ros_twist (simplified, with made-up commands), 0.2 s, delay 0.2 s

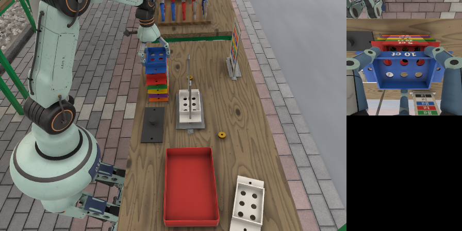R 265 381 189, 1 -1 -100, 50 87 0, 107, tips 0 -60 147, 49 24 147, -61 35 146. Base. Camera 406 -568 823, -5 68 -73, 100 1 -5

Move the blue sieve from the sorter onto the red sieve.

twist: {linear: {x: 0.000, y: 0.000, z: 0.000}, angular: {x: 0.00, y: 0.00, z: 0.00}}
gripper: {position: 0.092}
thumb: {thumb_x: 0.000, thumb_y: 0.000, thumb_z: 0.000}
index: {index_x: 0.000, index_y: 0.000, index_z: 0.000}
middle: {middle_x: 0.000, middle_y: 0.000, middle_z: 0.000}
cmd_vel: {linear: {x: 0.000, y: 0.000}, angular: {z: 0.00}}
